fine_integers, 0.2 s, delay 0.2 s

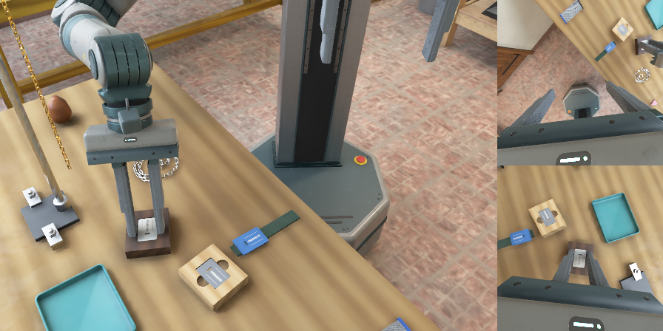R 690 -401 33, 40 4 -91, 11 -99 0, 32. L 599 -63 290, 0 0 -100, 0 -100 0, 128. Camera 1134 -248 616, -70 2 -71, 2 100 0
68957,-40122,3337,-30490,-1758,-6439,3201,59936,-6339,28959,-31395,-16,37,12800

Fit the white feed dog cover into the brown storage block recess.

68972,-40107,4142,-30480,-1755,-6473,3201,59938,-6338,28967,-31405,-16,19,12800
